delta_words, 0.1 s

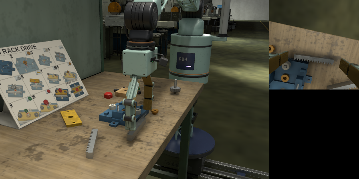R 22 352 800, 0 100 0, -34 0 -94, 170. Base. Camera 401, 0 30 96, 100 -1 0

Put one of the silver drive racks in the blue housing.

R down 11 tipaway 0 B500500500
